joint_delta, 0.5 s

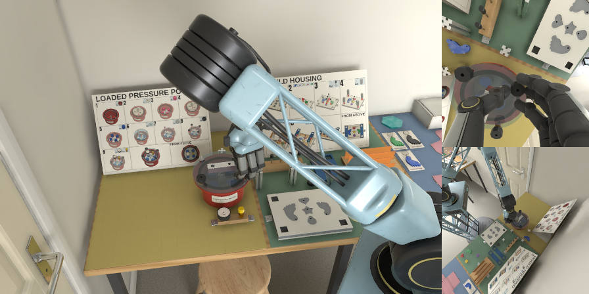R joints -21 50 -60 118 59 50 137, 578 -238 148, 0 0 -100, -86 52 0, 28, tips 0 -22 176, 30 9 174, 0 29 180, -30 9 174. Torso joints 560. Camera 137 536 974, 43 -64 -64, -85 -53 -4

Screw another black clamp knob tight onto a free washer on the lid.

R525447544501430465212517t500489500i500519503m500506499r500520503
